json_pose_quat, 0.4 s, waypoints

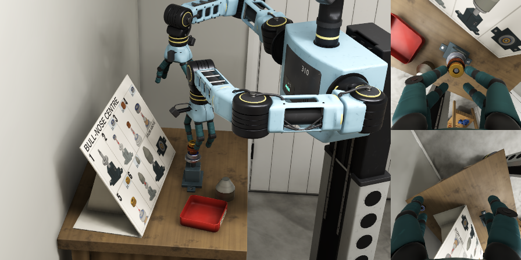R 342 -377 200, 0 0 -100, -65 76 0, 112, tips 19 -66 131, 19 66 131, -19 66 131, -19 -66 131. L 360 -119 136, 0 0 -100, 9 -100 0, 29, tips 19 23 131, 19 -22 131, -19 -22 131, -19 22 131. Base. Camera 895 1344 1108, -29 -81 -52, -95 33 2
{"right": {"position": [0.342, -0.377, 0.200], "rotation": [0.002, 0.346, -0.938, -0.001], "gripper": 0.112, "thumb": [0.019, -0.066, 0.131], "index": [0.019, 0.066, 0.131], "middle": [-0.019, 0.066, 0.131], "ring": [-0.019, -0.066, 0.131]}, "left": {"position": [0.360, -0.119, 0.136], "rotation": [0.002, -0.999, -0.046, -0.001], "gripper": 0.029, "thumb": [0.019, 0.023, 0.131], "index": [0.019, -0.022, 0.131], "middle": [-0.019, -0.022, 0.131], "ring": [-0.019, 0.022, 0.131]}, "base": [0.000, 0.000, 0.000]}

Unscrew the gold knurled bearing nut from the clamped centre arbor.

{"left": {"position": [0.369, -0.101, 0.137], "rotation": [0.001, -0.874, 0.487, 0.001], "index": [0.019, -0.023, 0.131], "middle": [-0.019, -0.023, 0.131], "ring": [-0.019, 0.023, 0.132]}}
